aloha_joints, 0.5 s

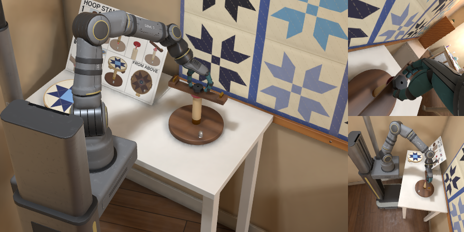R joints -28 23 -51 109 -23 45 85, 439 -211 191, 0 1 -100, 3 -100 -1, 44, tips 13 11 105, 19 68 106, 5 67 105. Torso joints 541. Base. Camera -1040 -697 1425, 70 27 -66, 37 -93 1
[-0.488, 0.397, -0.895, 1.895, -0.408, 0.792, 1.475, 0.55, 0.013, 0.011, 0.105, 0.019, 0.068, 0.106, 0.005, 0.067, 0.105, 0.541, 0.000, 0.000, 0.000]

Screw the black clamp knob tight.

[0.009, 0.115, -0.521, 2.122, 0.029, 0.282, 0.064, 0.55, 0.013, 0.011, 0.105, 0.019, 0.068, 0.106, 0.006, 0.067, 0.105, 0.541, 0.000, 0.000, 0.000]
